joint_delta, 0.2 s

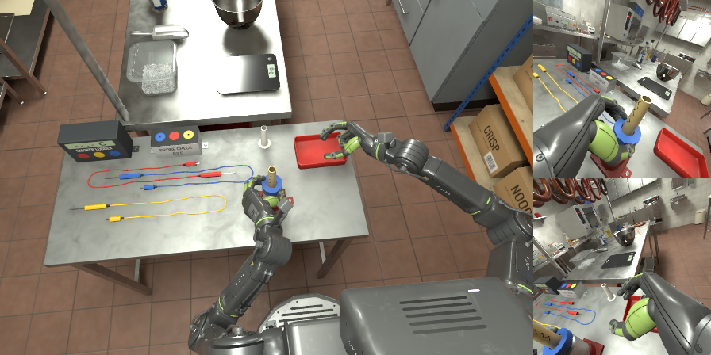R joints 53 42 -55 105 -122 40 -105, 540 -34 187, 2 83 -56, 100 -1 1, 45, tips 15 17 124, 24 77 126, 6 77 125, -10 40 66, -22 39 59. L joints 9 20 -32 137 -21 -87 106, 453 131 145, 67 -47 -58, -58 -81 -2, 46, tips 14 -15 124, 24 -74 125, 6 -78 125, -10 -43 57, -22 -42 51. Torso joints 453. Base. Camera 66 168 995, 44 -3 -90, -10 -99 -1

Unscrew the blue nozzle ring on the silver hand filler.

R501498499496501499498499t500500500i500500500m500500500r500500500l500500500 L525346427408240368560486t505459487i497516496m500519494r500500500l500500500 B500500500
